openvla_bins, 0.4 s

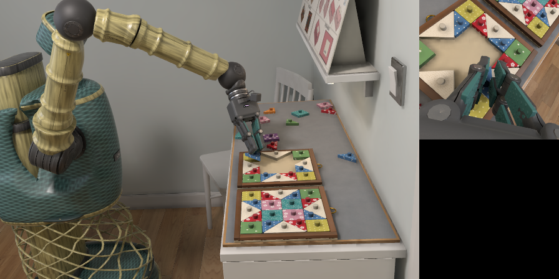R 136 18 1411, 30 92 -25, -93 21 -31, 12. Base. Camera 629, -9 -92 -37

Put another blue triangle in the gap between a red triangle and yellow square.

128 138 132 128 128 128 0 128 128 128
